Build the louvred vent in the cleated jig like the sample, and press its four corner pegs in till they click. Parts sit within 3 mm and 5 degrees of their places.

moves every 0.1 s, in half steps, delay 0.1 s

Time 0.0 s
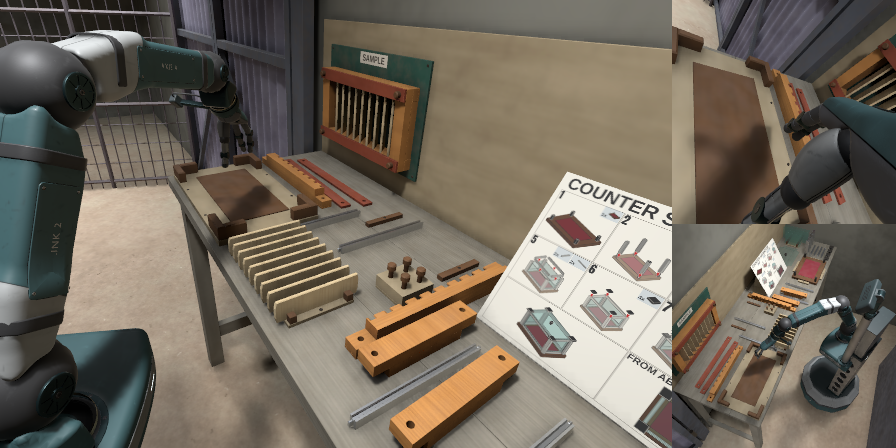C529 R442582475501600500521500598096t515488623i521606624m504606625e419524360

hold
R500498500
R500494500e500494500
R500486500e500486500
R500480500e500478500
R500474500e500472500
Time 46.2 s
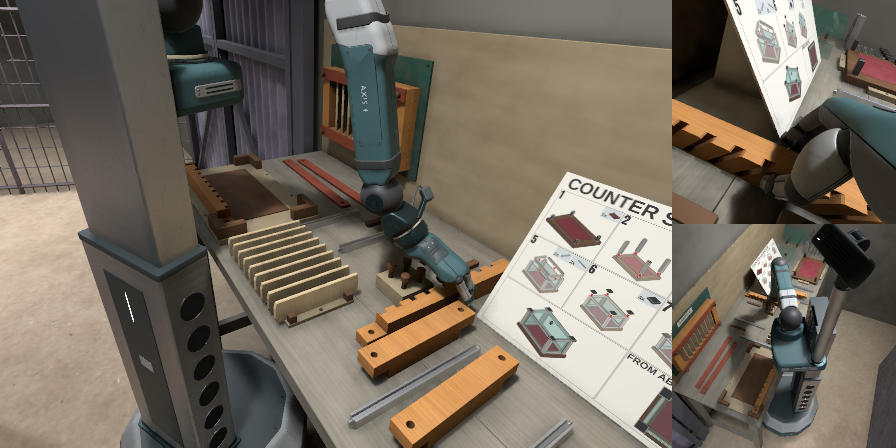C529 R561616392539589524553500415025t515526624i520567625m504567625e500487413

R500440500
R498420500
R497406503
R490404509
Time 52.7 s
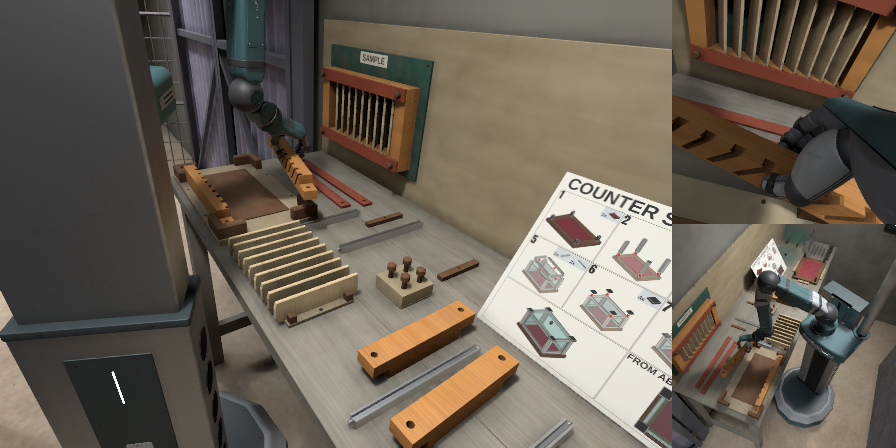C529 R469590502485590540593499537025t515526624i519567625m505567625e452456465

R434510567500476500500
R441508557500480500500
R454504542500484500500
R467502528500488500500
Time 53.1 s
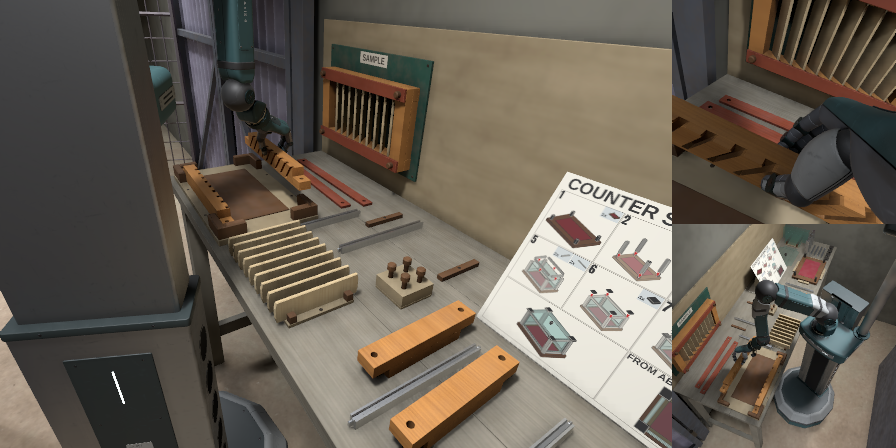C529 R457592515479591537586499552025t514526624i519567625m505567625e443458473

R482500513
hold
hold
hold
R496510498502500501500
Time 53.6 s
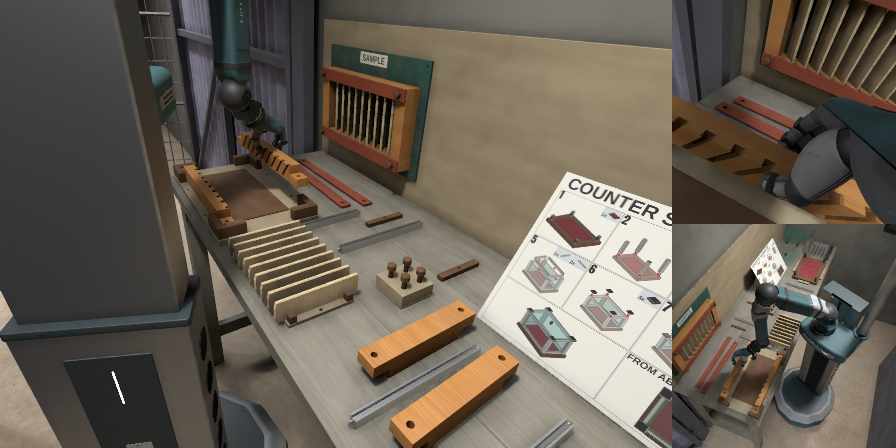C529 R453593518478591536584499555025t514526624i519567625m505567625e440459475

R493524496
R491534495504502502500
R491538495504502502500
R493534496
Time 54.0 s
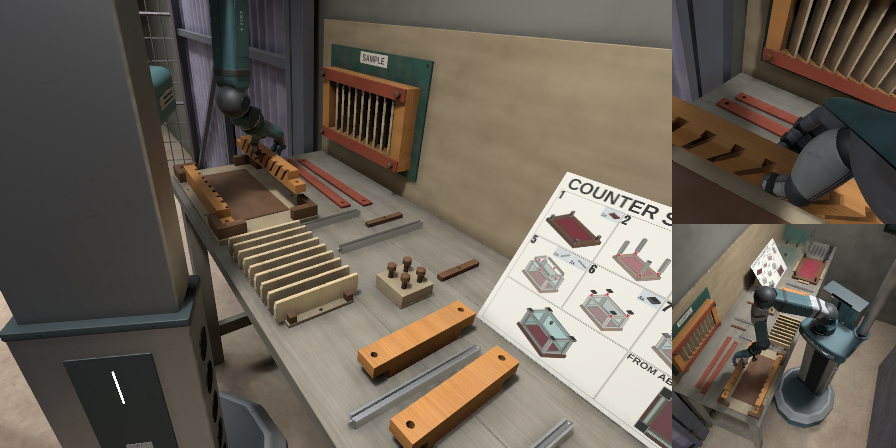C529 R452597518477590538584499554025t514526624i519567625m505567625e440464478

R498524499
R501512498t503535486m499486494
hold
hold
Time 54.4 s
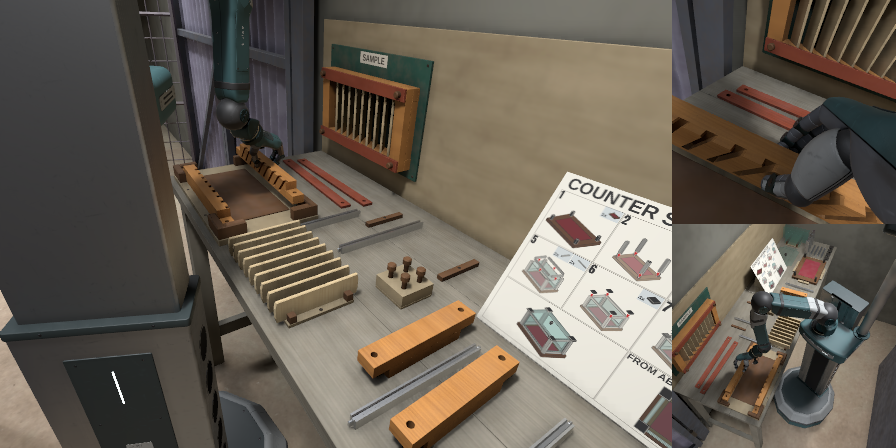C529 R451603517477590538584499554025t514526624i519567625m504567625e441470480

hold
Rm501487495
R500498500
R500502500
